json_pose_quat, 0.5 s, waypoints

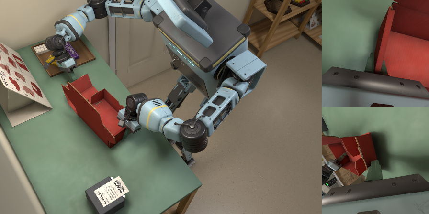R 525 -296 891, -5 63 -78, 7 -77 -63, 0. L 488 50 840, 33 4 -94, 10 -99 -1, 9. Base. Camera 934 648 2128, -43 -39 -81, -77 63 11
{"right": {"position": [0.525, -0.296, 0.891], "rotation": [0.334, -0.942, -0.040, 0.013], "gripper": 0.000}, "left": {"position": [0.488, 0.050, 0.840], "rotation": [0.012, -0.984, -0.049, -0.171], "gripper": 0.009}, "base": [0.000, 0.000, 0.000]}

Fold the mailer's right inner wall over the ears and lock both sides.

{"right": {"position": [0.520, -0.244, 0.934], "rotation": [0.170, -0.985, -0.042, 0.005], "gripper": 0.040}, "left": {"position": [0.488, 0.048, 0.835], "rotation": [0.016, -0.984, -0.050, -0.172], "gripper": 0.000}, "base": [0.000, 0.000, 0.001]}
